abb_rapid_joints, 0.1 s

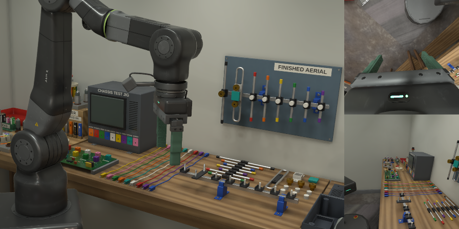R joints 44 19 79 0 82 -44, 336 -354 338, 0 0 -100, 0 100 0, 110. Torso joints 460. Base. Camera 99 -1245 644, 26 94 -24, 97 -25 4
MoveAbsJ [43.7,19.3,79.2,0.0,81.6,-43.7], vmax, fine, tool0;
g_MoveTo 110.0;
Set_torso [460.1];
Set_base [0.0,0.0,0.0];

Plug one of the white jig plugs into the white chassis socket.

Set_torso [433.9];
Set_base [0.0,-0.1,0.0];
